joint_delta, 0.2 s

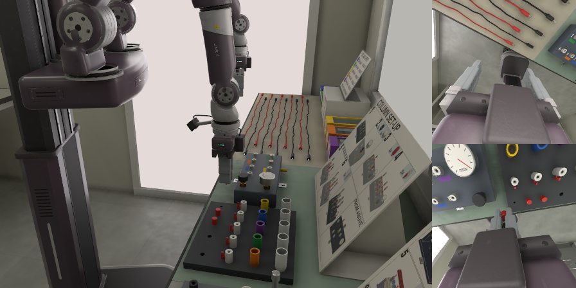R joints 6 28 58 87 -3 7 13, 365 -223 867, 1 -1 -100, -28 -96 0, 11. L joints 5 31 24 98 0 26 -5, 443 219 984, 0 0 -100, 0 -100 0, 94. Torso joints 814. Base. Camera 294 -1039 1297, 5 92 -38, 100 -6 -1

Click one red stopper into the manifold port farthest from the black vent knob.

R418497465489521552560489 L500500501499500500500500 B500500500
